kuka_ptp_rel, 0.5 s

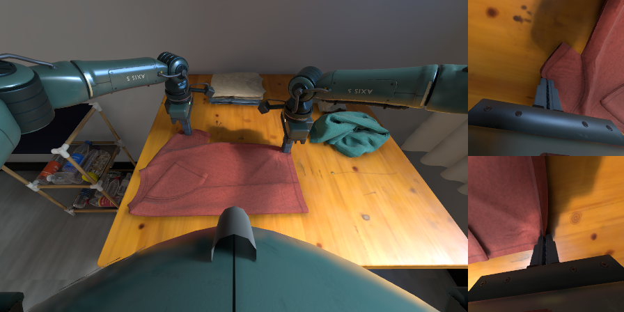R joints 93 33 -109 88 -86 72 -36, 507 -158 765, 0 1 -100, 100 0 0, 3. L joints 89 21 -105 61 -83 76 -51, 583 152 765, -1 0 -100, -100 0 1, 2. Torso joints 277. Base. Head 0 50. Camera 106 0 1201, 64 0 -76, 0 -100 0

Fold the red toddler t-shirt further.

R: PTP_REL {A1 2.22, A2 2.54, A3 -0.31, A4 6.43, A5 -3.93, A6 -1.49, A7 4.73}
R: GRIP(3.7)
L: PTP_REL {A1 5.38, A2 5.13, A3 0.07, A4 11.48, A5 -1.19, A6 0.48, A7 6.27}
L: GRIP(3.0)
SET_torso({t1 5.2})
